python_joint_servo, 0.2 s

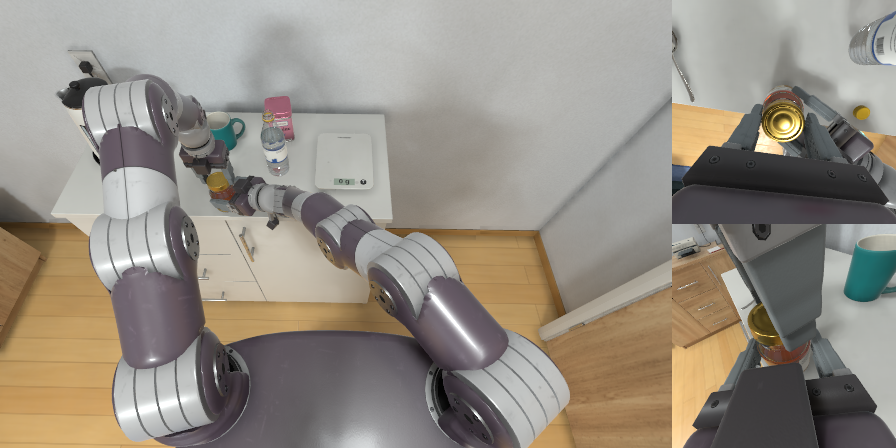R joints -37 84 27 21 -61 -30 45, 564 311 54, 38 84 -39, 91 -42 0, 70. L joints 14 59 0 77 1 39 164, 571 317 108, 9 1 -100, -1 -100 -1, 58. Torso joints 764. Camera 13 4 805, 52 1 -85, 2 -100 0
right.servo_j([-0.644, 1.459, 0.474, 0.363, -1.057, -0.528, 0.778])
right.gripper.move(0.070)
left.servo_j([0.251, 1.028, -0.001, 1.338, 0.026, 0.687, 2.857])
left.gripper.move(0.058)
torso.move(0.764)

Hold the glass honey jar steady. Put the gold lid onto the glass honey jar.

right.servo_j([-0.643, 1.457, 0.474, 0.365, -1.057, -0.526, 0.781])
right.gripper.move(0.056)
left.servo_j([0.259, 0.987, 0.027, 1.400, 0.055, 0.586, 2.824])
left.gripper.move(0.046)
